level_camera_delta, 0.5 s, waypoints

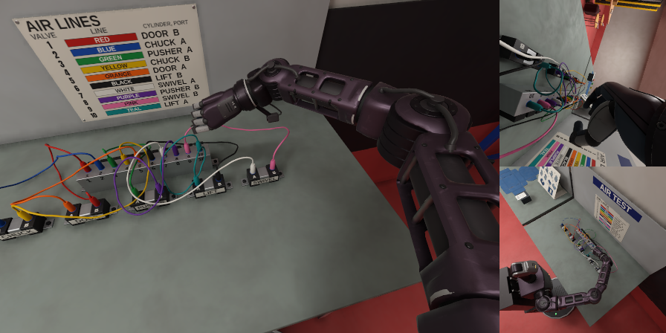R -116 353 438, -69 53 49, -58 1 -82, 15, tips 14 20 91, 14 59 91, 5 37 63, -8 34 56, -17 33 50. Base. Head 0 50. Camera 534, 0 77 64, 100 0 0

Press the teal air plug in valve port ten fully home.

R588452451500499500501t500499501i500501500m500499500l500500500 B500500500 E501500
